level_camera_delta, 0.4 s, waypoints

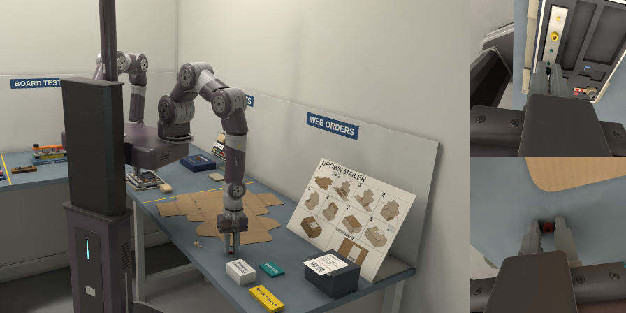R 18 726 1290, -1 100 -1, 96 1 28, 21. L -431 679 1893, 0 100 0, 85 0 53, 7. Base. Camera 742, 1 29 96, 100 -4 0

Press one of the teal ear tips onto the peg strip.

R500500500 L501521501500500500498 B500500500
